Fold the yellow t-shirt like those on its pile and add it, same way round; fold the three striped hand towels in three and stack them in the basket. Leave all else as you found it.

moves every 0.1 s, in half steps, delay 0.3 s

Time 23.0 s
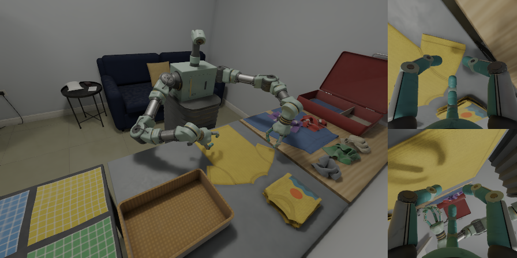C537 R538653428557560556503431572044t500470647i526515647m474515646e441640416 L632654431500600500595500531043t500529646i526485646m474486646e627590501

R598468643458442503500e688400498
R579478634454444504500e674390512
R563486622452448506500e662386525
R548496609449452506500e647384536
R537502594449456506500e629390544
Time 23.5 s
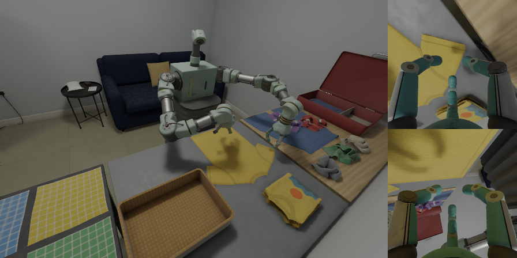C537 R566645458531574560467449580044t500470647i526515647m474515646e480627410 L633654431500600500595500531043t500529646i526485646m474486646e628590502

R528508580449460506500e615394551
R520510565451464507500e600398556
R513514552452468509500e587406558
R508516539455472508500e576418559
R506512529459476507500e564428557
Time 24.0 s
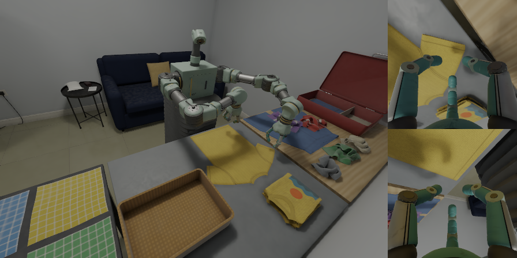C537 R575646477512591539444474579044t500470647i526515647m474515646e507606416 L633654431500600500595500531043t500529646i526485646m474486646e628589502

R503512521463480505500e553438552
R501512514468484503500e544444550
R501510508473486503500
R500508506477490501500
R499504504485492502500
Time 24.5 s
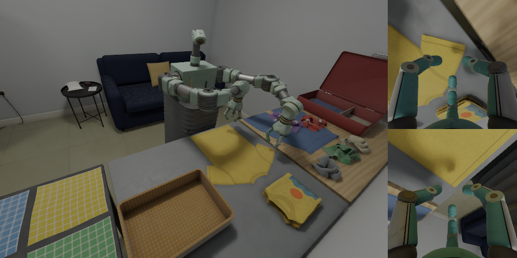C537 R577649483502599513432492573044t500470647i526515647m474515646e522590428 L633654431500600500595500531043t500529646i526485646m474486646e627590502

R497500503489496501500
hold
R497498500
hold
hold
